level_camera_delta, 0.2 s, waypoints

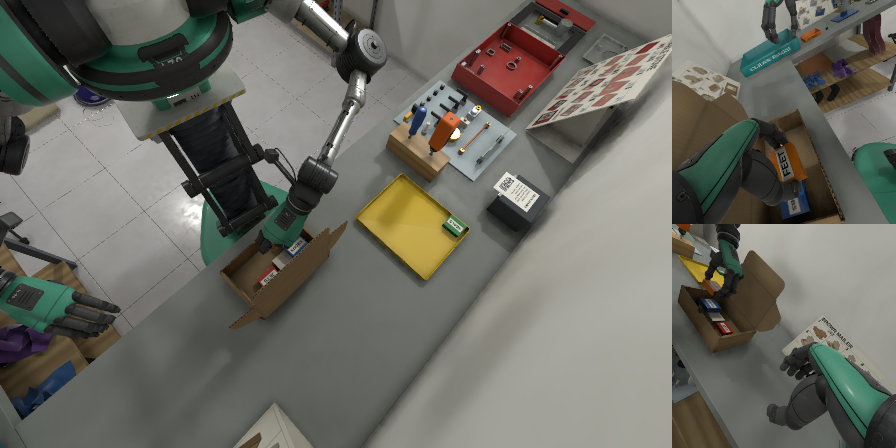R -428 651 80, 25 96 -8, 91 -27 -31, 53, tips 15 13 124, 21 81 125, 4 81 125, -12 81 122, -27 83 110. L -108 716 265, -14 98 11, 59 -1 80, 50, tips 15 -13 124, 23 -78 125, 6 -78 125, -10 -42 56, -22 -42 51. Base. Camera 1673, 5 92 38, 100 -6 0

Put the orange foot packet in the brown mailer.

R499499500500500500501t500500500i500500500m500500500r500500500l500500500 L442526454499516500485t500487499i499507499m499508498r500500500l501502501 B500499500
